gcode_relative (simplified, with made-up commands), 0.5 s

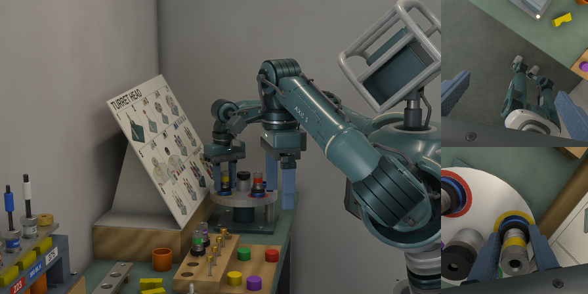R 500 -330 1110, 1 -1 -100, 72 69 0, 36. L 279 319 1293, -1 0 -100, 34 -94 0, 110. Base. Camera 152 1551 1670, 18 -96 -23, -98 -18 -1

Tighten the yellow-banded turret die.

T1 G91 G1 X0.0 Y-1.0 Z0.2 A0.2 B-0.1 C-10.1 S0.0
